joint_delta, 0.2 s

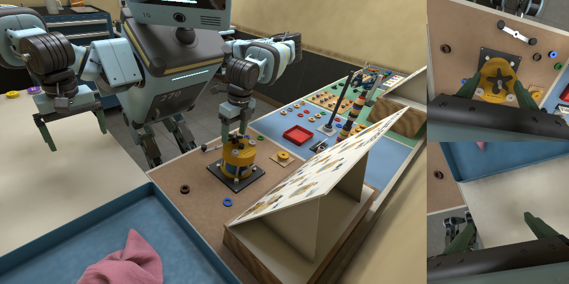R joints 68 128 -22 131 125 -83 20, 294 -439 211, 0 0 -100, 0 -100 0, 110. L joints 142 7 -95 91 -73 87 84, 466 -40 145, 0 0 -100, -1 100 0, 72. Torso joints 287. Base. Camera 862 -513 577, -57 55 -61, 66 75 6

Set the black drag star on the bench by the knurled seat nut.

L476505528506480521234500 B500500500
